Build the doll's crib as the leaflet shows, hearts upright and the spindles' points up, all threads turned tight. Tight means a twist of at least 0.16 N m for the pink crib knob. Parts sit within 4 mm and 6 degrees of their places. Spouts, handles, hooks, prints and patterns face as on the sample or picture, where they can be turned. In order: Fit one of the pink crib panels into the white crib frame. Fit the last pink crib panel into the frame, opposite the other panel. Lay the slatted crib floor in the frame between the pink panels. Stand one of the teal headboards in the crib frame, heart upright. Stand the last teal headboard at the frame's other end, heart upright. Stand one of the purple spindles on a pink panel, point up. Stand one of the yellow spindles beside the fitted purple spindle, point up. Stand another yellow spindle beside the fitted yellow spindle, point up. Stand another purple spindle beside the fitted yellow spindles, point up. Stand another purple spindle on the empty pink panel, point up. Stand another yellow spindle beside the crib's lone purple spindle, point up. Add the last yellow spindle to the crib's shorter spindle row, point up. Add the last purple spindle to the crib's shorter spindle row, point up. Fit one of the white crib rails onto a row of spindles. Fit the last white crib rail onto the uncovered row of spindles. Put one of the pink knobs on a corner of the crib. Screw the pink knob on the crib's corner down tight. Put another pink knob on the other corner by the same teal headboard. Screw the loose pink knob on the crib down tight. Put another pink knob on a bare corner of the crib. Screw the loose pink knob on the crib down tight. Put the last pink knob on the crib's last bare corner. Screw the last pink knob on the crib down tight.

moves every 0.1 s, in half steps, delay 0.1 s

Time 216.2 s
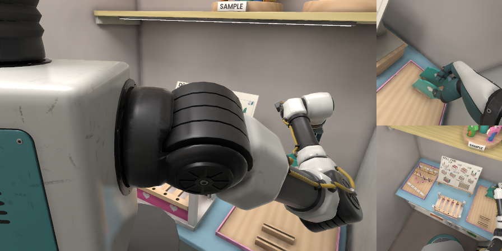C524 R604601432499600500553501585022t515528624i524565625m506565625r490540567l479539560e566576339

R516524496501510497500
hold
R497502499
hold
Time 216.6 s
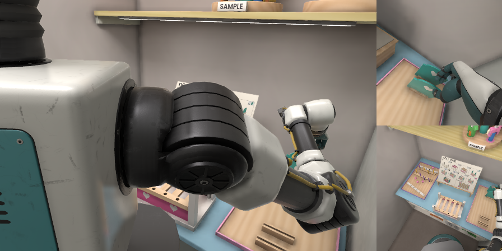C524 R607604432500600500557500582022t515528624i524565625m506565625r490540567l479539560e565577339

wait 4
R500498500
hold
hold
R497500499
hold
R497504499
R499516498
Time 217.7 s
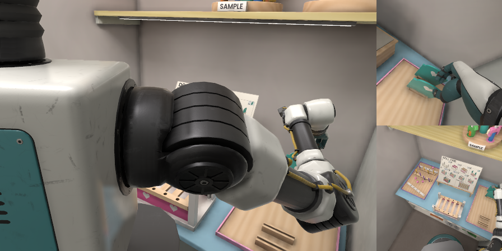C524 R607604432500600500557500582022t515528624i524565625m506565625r490540567l479539560e565577339

R500530500
R500540500
R500542500
R500538500
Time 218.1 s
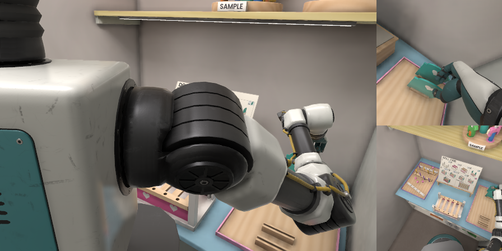C524 R607609432500600500557500582022t515528624i524565625m506565625r490540567l479539560e563579339

R498530501
R497518499
hold
R499502498
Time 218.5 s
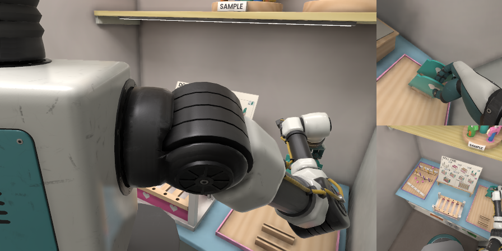C524 R607615432500600500557500582022t515528624i524565625m506565625r490540567l479539560e562580339

hold
hold
Rt500505500i500496500m500496500
hold
Ri500495500m500495500
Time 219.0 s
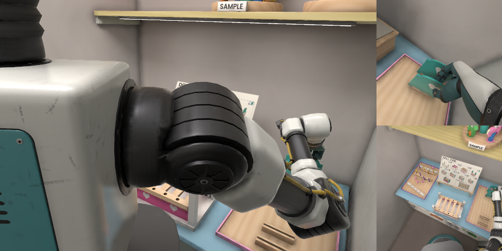C524 R607615432500600500557500582016t515531624i524562625m506562625r490540567l479539560e562580339

Rt500504500i500495500m500495500
Rt500504500i500495500m500495500
Ri500495500m500495500
Rt500504500i500495500m500495500
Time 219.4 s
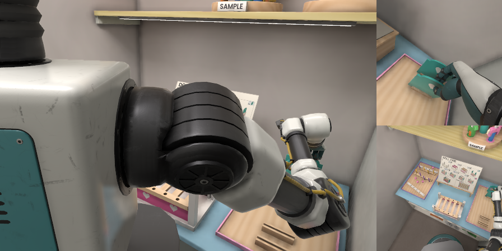C524 R607615432500600500557500582006t515536624i524557625m506557625r490540567l479539560e562580339

Rt500504500i500495500m500495500
Rt500499500i500495500m500497500
Rt500504498i499498499m500499499r500500499l500500499
Rt501510496i499497498m499497497r500500497l500500497
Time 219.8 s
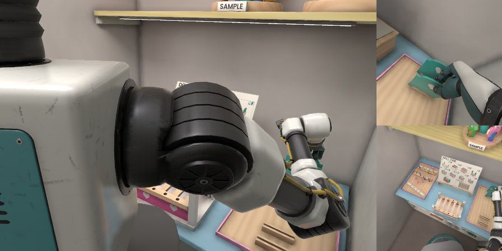C524 R607614432500600500557500582004t515535625i524553626m507554626r490540566l479539560e562580339

Rt501515495i499497498m499496497l501500497
Ri499496498r500500497
Rt501512496i499494498m500495498r500500497l501501497
Rr500500497
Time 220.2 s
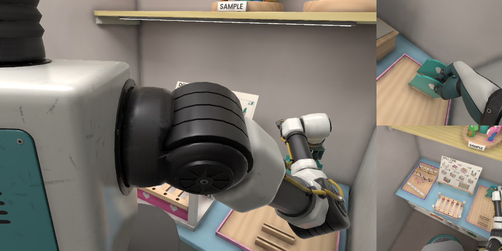C524 R607615432500600500557500582002t515538624i524554625m506554625r490540563l479539557e562580339

Rr500500497
Rr500500497l500500498
hold
Rr500501497l500500498
hold
R497490499
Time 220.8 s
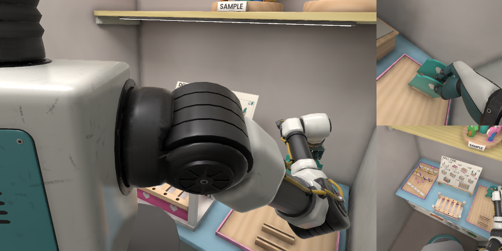C524 R607615432500600500557500582001t515538624i524554625m507554625r491541558l479540553e562580339

R497472499r499501498l500501499
R497456499
R499446498
R499456498m499494497r500502499l500501499
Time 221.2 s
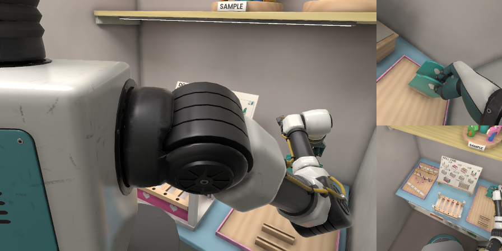C524 R607609432500600500557500582001t515538624i524554625m507554625r490542556l478541552e564578339

R499474498
R497494499
hold
hold
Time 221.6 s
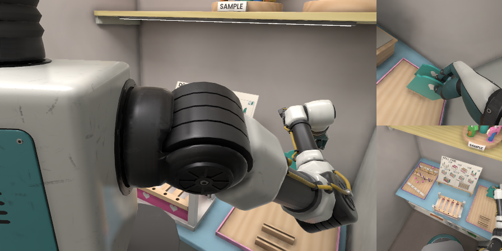C524 R607605432500600500557500582001t515538624i524554625m506554625r490543556l478542551e565577339

R488474502500494500500
R475448504500488500500
R450428508502476499500
R428432509502466499500
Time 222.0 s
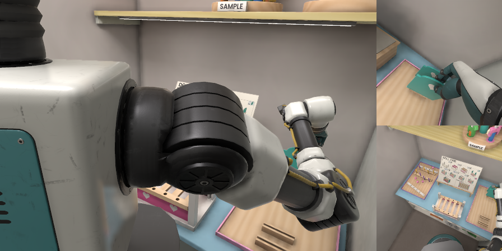C524 R604598433500600500552500585001t515538624i524554625m506554625r490543556l478542551e566575339

R414440509502460499500
R412450509502458499500
R412456506502456499500
R414458500500456500500
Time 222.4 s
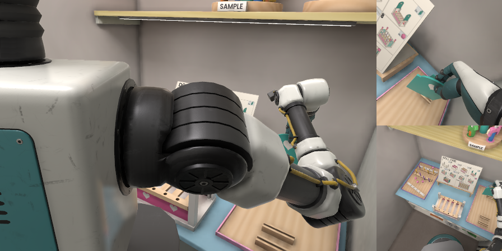C524 R589587435501600502528498596001t515538624i524554625m506554625r490543556l478542551e567573339

R413458494500456500500i498493497
R413458490501458502500
R415458484501458502500
R416458479501458502500
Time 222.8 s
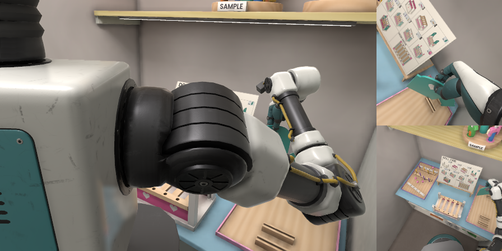C524 R572579434501600502499498600001t515538624i524554625m506554625r490543556l478542551e568572340

R414460475500456500500
R414462471500456500500
R415464468500458500500
R418468465498458501500
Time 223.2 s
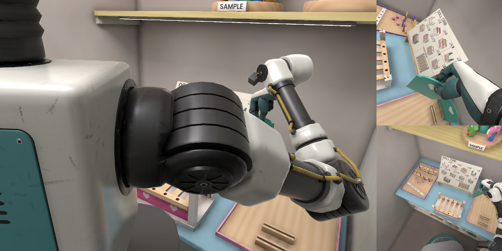C524 R556571429500600503470497595001t515538624i524554625m506554625r490543556l478542551e569570340

R418472460498458501500
R418478457498458501500
R419482455498458501500
R420488452498456501500
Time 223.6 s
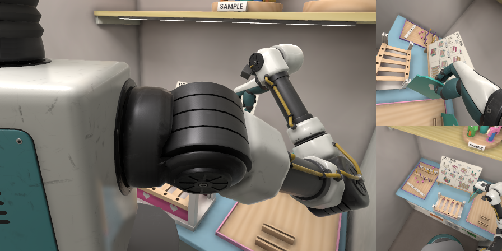C524 R540566421500600502444498583001t515538624i524554625m506554625r490543556l478542551e569569342

R419494450498456501500
R421500449498458501500
R427510453497462499500
R440518459497468499500
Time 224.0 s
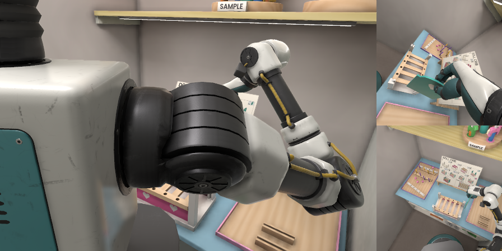C524 R525565412500600501423499564001t515538624i524554625m506554625r490543556l478542551e566571343

R454522470497478499500t502511496
R472522481498486501500
R483524489500492500500
R490526494500496500500
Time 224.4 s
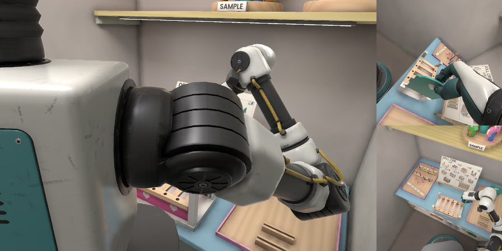C524 R517569406500600500415500552001t515538624i524554625m506554625r490543556l478542551e564575343

R494518497500498500500
hold
hold
hold
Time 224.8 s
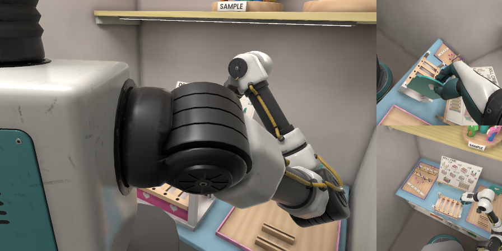C524 R516572406500600500414500551001t515538624i524554625m506554625r490543556l478542551e563577342

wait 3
R497514499504502503500
R499526498506502506500
R499534498506502508500
R499530498506502508500
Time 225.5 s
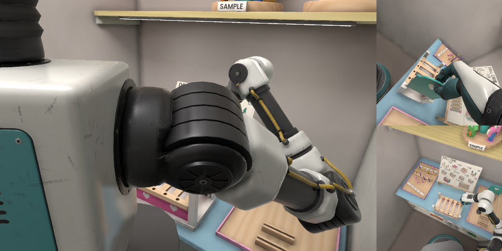C524 R517576406497600503414496552001t515538624i524554625m506554625r490543556l478542551e567575336

R497520499505502504500
hold
hold
hold
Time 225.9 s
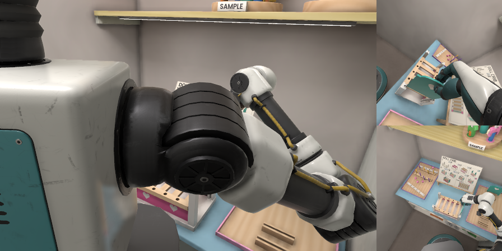C524 R516578406495600505415493552001t515538624i524554625m506554625r490543556l478542551e570574332

hold
hold
hold
R497504499
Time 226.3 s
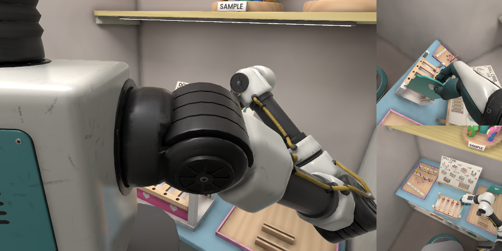C524 R516578406495600505415493552001t515538624i524554625m506554625r490543556l478542551e570574332

hold
R497506499
R497504499
R497506499
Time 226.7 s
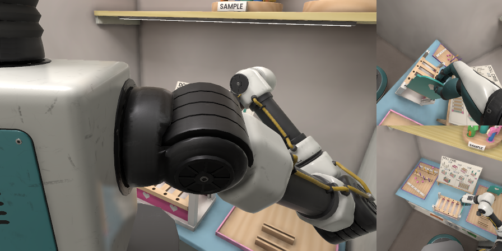C524 R516579406495600505415493552001t515538624i524554625m506554625r490543556l478542551e570574332

R497506499
R497508499
R498508501
R498510501
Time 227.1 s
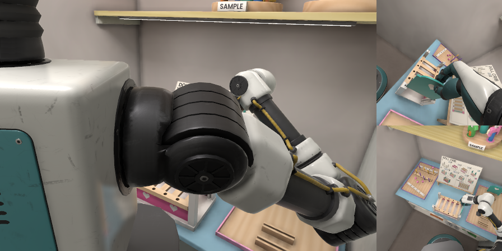C524 R516580406495600505415493552001t515538624i524554625m506554625r490543556l478542551e569575331

R497510499
hold
hold
hold
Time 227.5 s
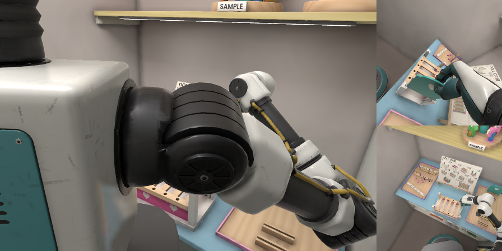C524 R516581406495600505415493552001t515538624i524554625m506554625r490543556l478542551e569575331

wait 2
R499516503
R499532503498500501500
R499550503
R498560501
R499568498
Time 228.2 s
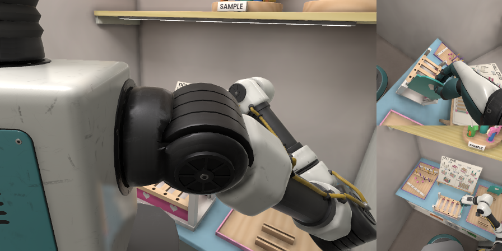C524 R517588406494600504415493552001t515538624i524554625m506554625r490543556l478542551e566580328

R499570498
R497570499
R497568499
R497562499
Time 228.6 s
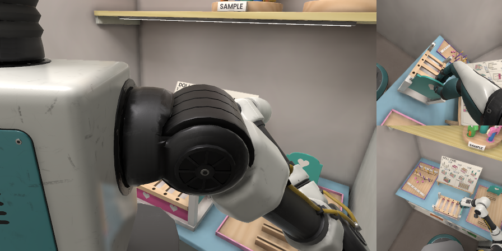C524 R517601406494600504415493552001t515538624i524554625m506554625r490543556l478542551e560588323

R497552499
R497538499
R497524499
R498512501
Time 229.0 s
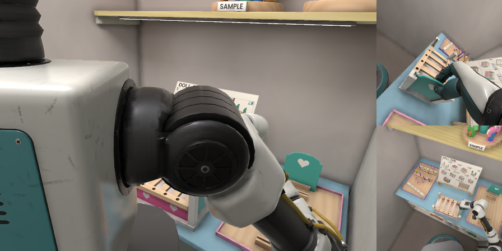C524 R517610406494600504415493552001t515538624i524554625m506554625r490543556l478542551e556593321

hold
hold
R499500498t501510497i498493497
hold
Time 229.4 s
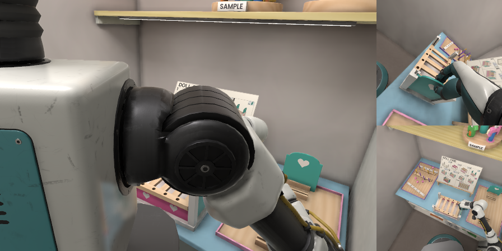C524 R517611406494600504415493552001t515538624i524554625m506554625r490543556l478542551e556593321

hold
R497502499t501505499i499496499m500497499
Rt501500500i501500500m500501500
Rt500498500i500502500m500502500
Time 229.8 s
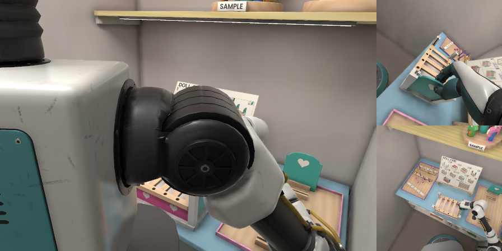C524 R517611406494600504415493552003t515537624i524554625m506554625r490543556l478542551e556593321

Rt500496500i500504500m500504500
Rt500491500i501511500m500510500r500499502l500499501
Ri500510500r500496504l501497503
Rt500495500r500499505l500499504
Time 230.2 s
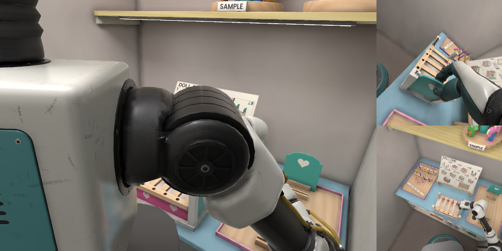C524 R517611406494600504415493552019t515529624i524563625m506563625r490542557l478541552e556593321

Rt500499500r500499503l500499503
Rr500501505l500501504
Rl501499504
Rl501499504
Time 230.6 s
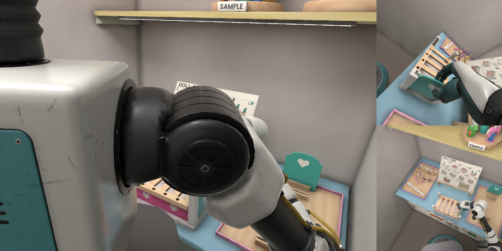C524 R517611406494600504415493552022t515528624i524565625m506565625r490541563l478540557e556593321

Rr500500502
R498488501500502500500
R499464503r500499501
R512446514499510498500r500499501
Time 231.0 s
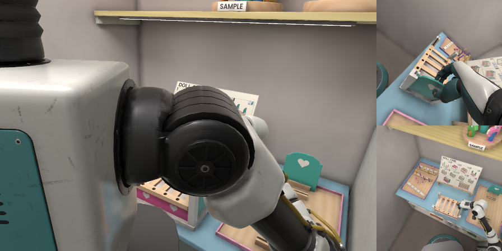C524 R517608406494600504416493553022t515528624i524565625m506565625r490541565l479539559e557591322

R531442533495524496500
R547452550494536494500
R555464557494540494500
R560474554494542494500
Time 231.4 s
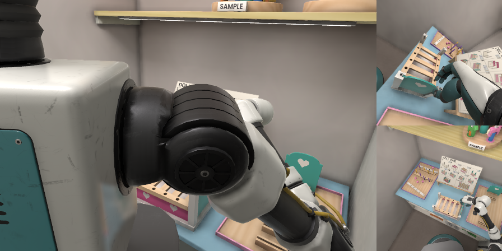C524 R525599414498600502428497569022t515528624i524565625m506565625r490540566l479539559e559588329

R567478553495542496500
R572482550495542496500
R578482549495542496500
R583484546495544496500
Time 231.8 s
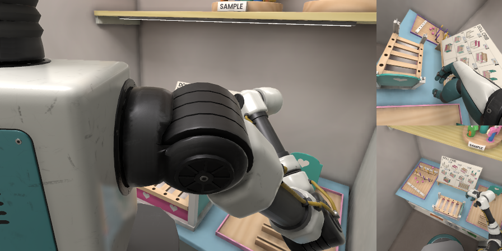C524 R539594424500600498450502587022t515528624i524565625m506565625r490540566l479539559e559585336

R589486543496544497500
R596488540496542497500
R598492536498542496500
R602496534499542498500
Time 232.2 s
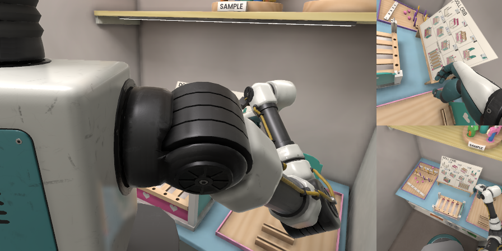C524 R558592432500600495477505597022t515528624i524565625m506565625r490540566l479539559e560581342

R602500530501542497500
R605502528502542499500
R606508525502544499500
R605512523504544498500
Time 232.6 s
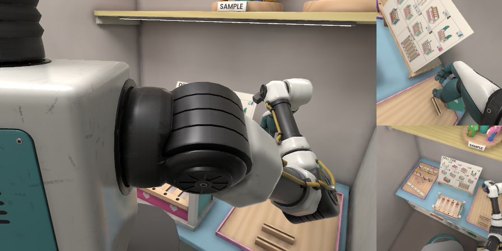C524 R579592438498600495506505600022t515528624i524565625m506565625r490540566l479539559e561577346

R603516522503542496500
R602520521503542496500
R602526521503542496500
R596530519504542495500
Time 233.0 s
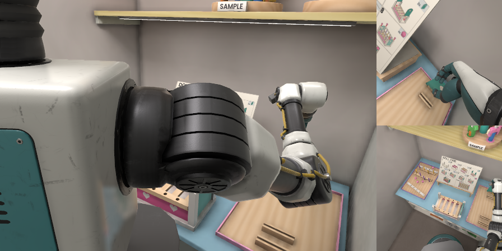C524 R599596442498600497534503594022t515528624i524565625m506565625r490540566l479539559e559573353

R588532517504538495500
R572532512504532495500
R552534509503522496500
R530528505503514496500
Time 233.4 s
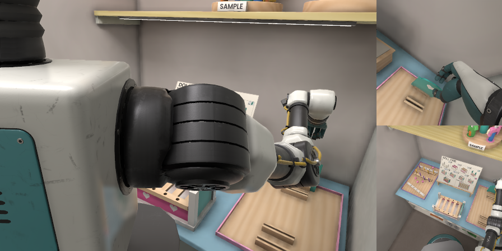C524 R614602445499600499554501584022t515528624i524565625m506565625r490540566l479539559e557568360

R511516503
hold
R497500499
hold
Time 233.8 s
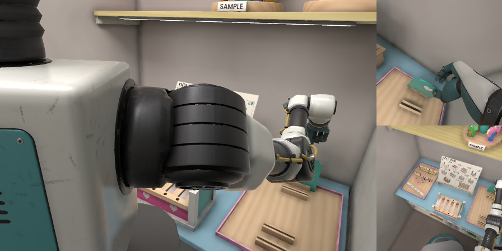C524 R616604446500600500556500583022t515528624i524565625m506565625r490540566l479539559e556567361

hold
R500516500
R501532502
R501544502
R500540500
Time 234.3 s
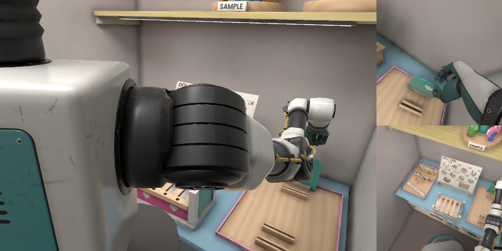C524 R617609446500600500556500583022t515528624i524565625m506565625r490540566l479539559e555568362

R499536498
R497528499
R497518499
hold
